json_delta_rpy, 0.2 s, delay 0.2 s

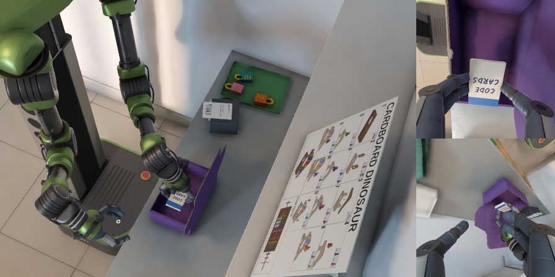R 404 -378 1022, 50 50 -71, -71 70 0, 59, tips 0 -39 145, 12 38 147, -12 38 146. L 488 -162 896, 0 1 -100, 100 1 0, 50, tips 0 33 145, 12 -34 146, -12 -34 146. Base. Camera 832 -811 2471, -19 49 -85, 91 41 4

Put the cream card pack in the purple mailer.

{"right": {"grip": 0.48}, "left": {"position": {"x": -0.6, "y": 0.3, "z": -35.5}, "grip": 0.28}}
